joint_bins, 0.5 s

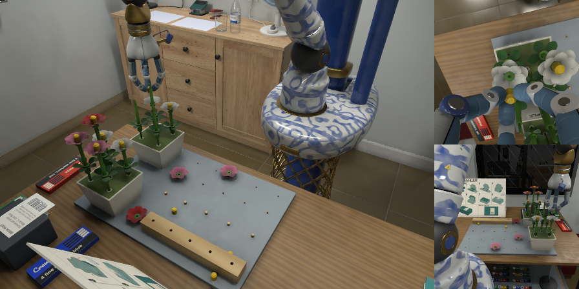R joints 19 29 -42 91 21 68 -112, 376 -359 1018, 0 0 -100, 67 74 0, 9, tips 0 -9 147, 14 9 147, -11 6 147. Torso joints 522. Base. Camera 968 263 1426, -67 -44 -60, -54 84 -1

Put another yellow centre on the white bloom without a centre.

126 135 125 139 136 115 120 0 128 128 128 128 127 127 128 128 128 128 128 128 128
